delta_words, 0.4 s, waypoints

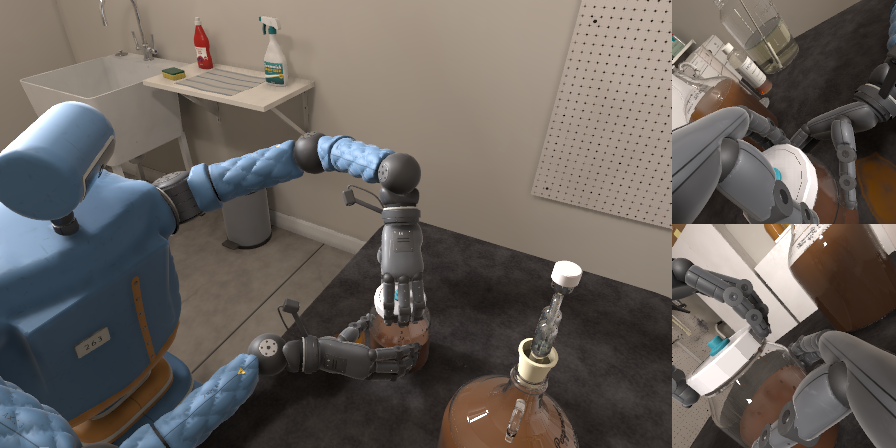R 83 645 570, 72 18 68, 69 -3 -72, 94, tips 17 -2 125, 29 109 121, 6 108 125, -18 104 121. L 88 566 578, 0 100 1, -2 -1 100, 77, tips 21 1 124, 27 -89 126, 6 -96 124, -17 -93 121. Camera 722, -1 57 82, 100 2 0

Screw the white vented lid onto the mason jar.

R down 1 away 3 tipaway 1 ccw 2 tipleft 1 close 15t501531501i507488504m497481503r492492501 L left 4 down 8 near 2 cw 2 close 15t498464498i499513500m500510499r500505500
